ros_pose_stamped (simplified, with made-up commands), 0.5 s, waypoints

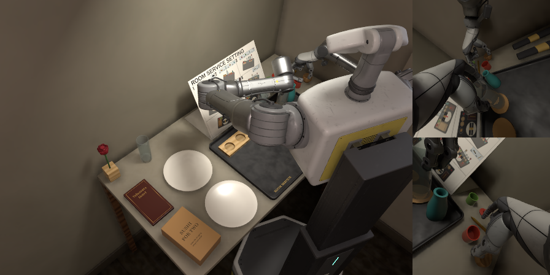R 685 -297 76, 0 0 -100, 71 70 0, 54, tips 11 3 134, 17 99 136, 7 47 80, -11 44 71. L 567 -141 134, 0 1 -100, -71 70 0, 44, tips 14 -20 134, 25 -80 135, 7 -81 135, -11 -74 131. Base. Camera -460 616 1282, 59 -21 -78, -34 -94 0
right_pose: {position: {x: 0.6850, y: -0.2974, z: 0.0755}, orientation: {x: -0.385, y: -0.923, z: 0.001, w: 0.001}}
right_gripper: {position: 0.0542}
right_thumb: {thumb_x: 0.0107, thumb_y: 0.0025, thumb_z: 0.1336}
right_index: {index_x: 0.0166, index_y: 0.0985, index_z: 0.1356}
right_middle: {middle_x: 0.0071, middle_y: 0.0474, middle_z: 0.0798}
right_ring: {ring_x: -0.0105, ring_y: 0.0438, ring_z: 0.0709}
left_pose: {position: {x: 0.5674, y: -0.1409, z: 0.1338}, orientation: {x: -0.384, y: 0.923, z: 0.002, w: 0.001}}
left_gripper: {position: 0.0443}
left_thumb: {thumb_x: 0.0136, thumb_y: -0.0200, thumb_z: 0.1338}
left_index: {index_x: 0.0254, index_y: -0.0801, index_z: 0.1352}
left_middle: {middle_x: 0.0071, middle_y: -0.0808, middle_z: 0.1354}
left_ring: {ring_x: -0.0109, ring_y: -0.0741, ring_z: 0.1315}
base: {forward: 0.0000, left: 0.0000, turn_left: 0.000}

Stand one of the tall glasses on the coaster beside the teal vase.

right_pose: {position: {x: 0.6849, y: -0.2959, z: 0.0761}, orientation: {x: -0.385, y: -0.923, z: 0.001, w: 0.001}}
right_gripper: {position: 0.0547}
right_thumb: {thumb_x: 0.0114, thumb_y: 0.0024, thumb_z: 0.1337}
right_index: {index_x: 0.0166, index_y: 0.0987, index_z: 0.1356}
right_middle: {middle_x: 0.0071, middle_y: 0.0474, middle_z: 0.0794}
right_ring: {ring_x: -0.0105, ring_y: 0.0438, ring_z: 0.0710}
left_pose: {position: {x: 0.5664, y: -0.1392, z: 0.1347}, orientation: {x: -0.384, y: 0.923, z: 0.002, w: 0.001}}
left_gripper: {position: 0.0296}
left_thumb: {thumb_x: 0.0136, thumb_y: -0.0371, thumb_z: 0.1300}
left_index: {index_x: 0.0240, index_y: -0.0700, index_z: 0.1333}
left_middle: {middle_x: 0.0072, middle_y: -0.0738, middle_z: 0.1334}
